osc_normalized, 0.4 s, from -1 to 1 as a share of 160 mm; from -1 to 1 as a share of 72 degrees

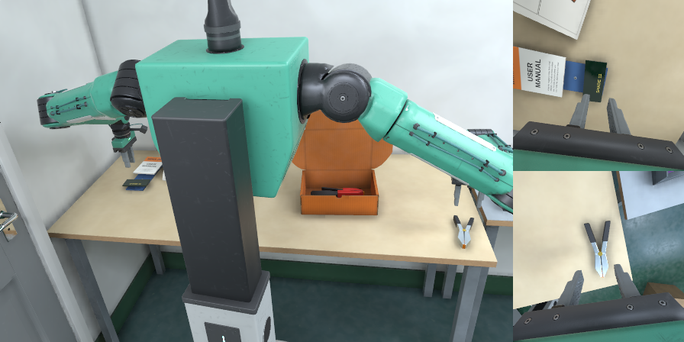R 422 -584 126, 0 0 -100, -1 -100 0, 52. L 511 670 127, -1 1 -100, -100 -9 0, 30. Base. Camera -790 -344 925, 82 29 -50, 29 -95 -9

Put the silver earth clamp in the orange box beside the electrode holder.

[0.001, -0.012, -0.155, -0.001, 0.001, -0.021, -0.27, 0.000, 0.000, 0.000, 0.000, 0.000, 0.000, 0.45, 0.000, 0.000, 0.000]
